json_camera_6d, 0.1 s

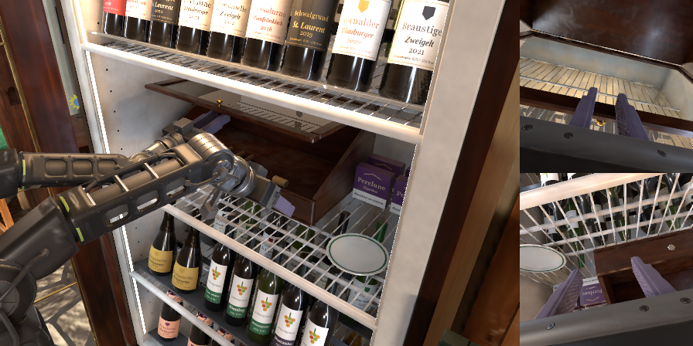R 28 66 862, 43 34 84, -78 -32 53, 75. L -104 -146 1016, 61 -53 59, -78 -32 53, 30. Camera 1808, 1 -87 -50
{"right": {"position": [0.028, 0.066, 0.862], "rotation": [-0.446, 0.885, -0.132, -0.785, -0.316, 0.533], "gripper": 0.075}, "left": {"position": [-0.104, -0.146, 1.016], "rotation": [0.096, 0.785, 0.612, -0.785, -0.319, 0.531], "gripper": 0.030}}

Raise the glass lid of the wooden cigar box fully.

{"right": {"position": [0.032, 0.062, 0.866], "rotation": [-0.438, 0.892, -0.112, -0.785, -0.319, 0.531], "gripper": 0.075}, "left": {"position": [-0.100, -0.182, 0.998], "rotation": [0.146, 0.735, 0.662, -0.785, -0.321, 0.530], "gripper": 0.030}}
